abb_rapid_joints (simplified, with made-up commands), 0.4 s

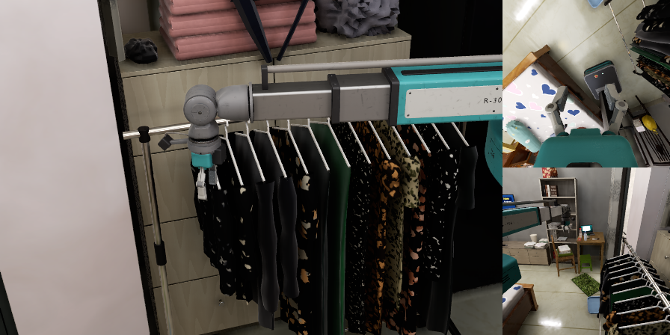R joints 5 93 139 0 -90 18, 760 -58 1241, 1 0 -100, -39 -92 0, 54. Torso joints 936. Camera 756 1137 1928, -7 -88 -47, -99 10 -4
MoveAbsJ [4.7,92.5,138.8,0.0,-89.7,18.0], v10, fine, tool0;
g_MoveTo 53.8;
Set_torso [935.9];

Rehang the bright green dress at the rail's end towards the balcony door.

MoveAbsJ [11.2,63.2,108.4,-0.1,-90.1,21.0], v400, fine, tool0;
